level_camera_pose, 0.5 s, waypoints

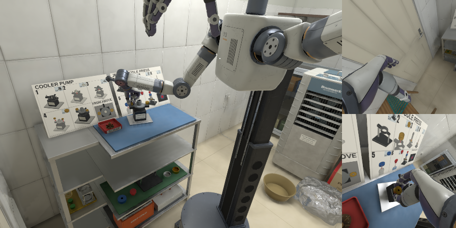R -216 536 1130, 0 100 0, 34 0 94, 18, tips 14 30 124, 24 64 125, 6 63 125, -10 42 56, -22 42 51. L 25 30 377, 0 100 0, 98 0 22, 96, tips 15 12 123, 21 -106 124, 4 -106 125, -13 -107 122, -28 -104 102. Camera 676, 3 47 88, 100 -6 0
R446634532500600500534500594018t500500500i500500500m500500500r500500500l500500500 L506507344500600500598500522096t500500500i500500500m500500500r500500500l500500500

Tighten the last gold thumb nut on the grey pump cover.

R445634532500600500441500581025t500496500i500503500m500503500r500500501l500499501
